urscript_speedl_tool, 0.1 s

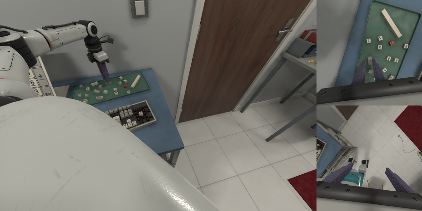R 312 72 -27, 0 100 0, 75 0 -66, 128. L -304 443 601, 0 100 0, 70 0 -71, 25. Base. Head 41 49. Camera 1337, 0 75 66, 100 0 0

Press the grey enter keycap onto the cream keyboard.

speedl(in_tool([0.000, 0.000, 0.000, 0.00, 0.00, 0.00]), a=5) # right
rq_move(0) # right
speedl(in_tool([-0.003, 0.014, 0.042, 0.00, 0.00, 0.00]), a=5) # left
rq_move(205) # left
set_base([0.000, 0.000, 0.00])
set_head([0.00, 0.00])
